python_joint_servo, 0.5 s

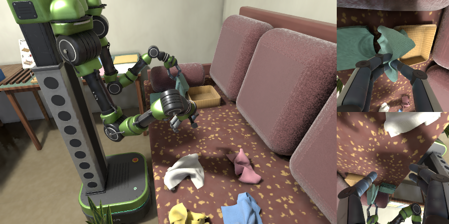R joints 34 10 122 53 -104 161, 464 -320 902, 0 42 -91, -94 -32 -15, 70, tips 0 -44 146, 12 43 147, -12 43 147. L joints 5 -3 134 11 -72 170, 526 228 894, 34 -3 -94, 93 -13 34, 0, tips 0 4 144, 12 -10 146, -12 -8 147. Torso joints 519. Base. Camera 322 -1043 1454, 9 83 -55, 99 -14 -5
right.servo_j([0.597, 0.170, 2.121, 0.927, -1.821, 2.807])
right.gripper.move(0.070)
right.move_thumb(0.000, -0.044, 0.146)
right.move_index(0.012, 0.043, 0.147)
right.move_middle(-0.012, 0.043, 0.147)
left.servo_j([0.079, -0.049, 2.336, 0.187, -1.253, 2.963])
left.gripper.move(0.000)
left.move_thumb(0.000, 0.004, 0.144)
left.move_index(0.012, -0.010, 0.146)
left.move_middle(-0.012, -0.008, 0.147)
torso.move(0.519)
base.move(0.000, 0.000, 0.000)

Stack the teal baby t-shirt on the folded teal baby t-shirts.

right.move_thumb(0.000, -0.045, 0.146)
right.move_index(0.012, 0.042, 0.147)
left.servo_j([0.111, -0.224, 2.444, 0.236, -1.112, 2.947])
left.move_thumb(0.000, -0.019, 0.129)
left.move_index(0.012, 0.010, 0.136)
left.move_middle(-0.012, 0.015, 0.135)
